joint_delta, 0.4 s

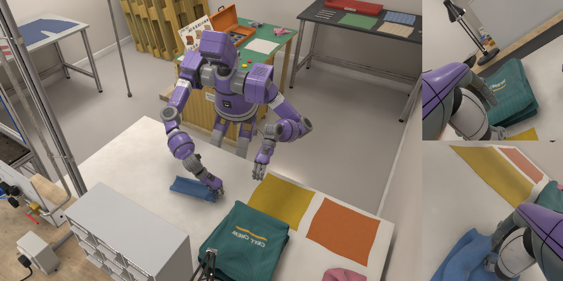R joints 99 3 -91 55 106 -53 -56, 531 129 813, 0 0 -100, -10 100 0, 6, tips 16 40 121, 21 59 124, 4 63 124, -12 61 121. L joints 20 50 15 135 36 -69 27, 470 317 962, 34 0 -94, -94 1 -34, 34, tips 14 -23 124, 21 -72 126, 4 -71 126, -13 -72 122. Torso joints 413. Base. Camera 1461 535 2067, -68 -31 -67, -40 92 -2

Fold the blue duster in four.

R498506501504499499498494t500504499i499496499m500496500r500497500 L501500499499500500500501t500500500i500500500m500500500r500500500 B500500500
